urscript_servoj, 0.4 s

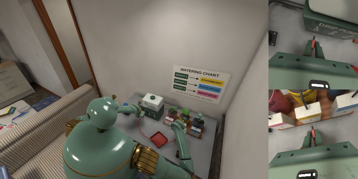R joints 24 42 -10 118 69 -113 -111, 513 -357 62, 49 -8 -87, -15 -99 0, 14. L joints 73 13 -77 92 69 -103 -82, 565 -2 60, 50 -6 -87, -14 -99 -1, 13. Torso joints 289. Base. Camera -163 -356 954, 71 40 -58, 43 -90 -9
servoj([0.4202, 0.7357, -0.1716, 2.0524, 1.2120, -1.9678, -1.9328]) # right
rq_move(224) # right
servoj([1.2770, 0.2183, -1.3388, 1.6044, 1.2037, -1.7988, -1.4291]) # left
rq_move(224) # left
set_torso([0.289])
set_base([0.000, 0.000, 0.0000])

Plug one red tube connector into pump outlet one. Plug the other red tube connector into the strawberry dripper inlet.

servoj([0.4238, 0.7315, -0.1742, 2.0423, 1.2013, -1.9593, -1.9399]) # right
rq_move(255) # right
servoj([1.2765, 0.2141, -1.3393, 1.5903, 1.1968, -1.7861, -1.4392]) # left
rq_move(254) # left
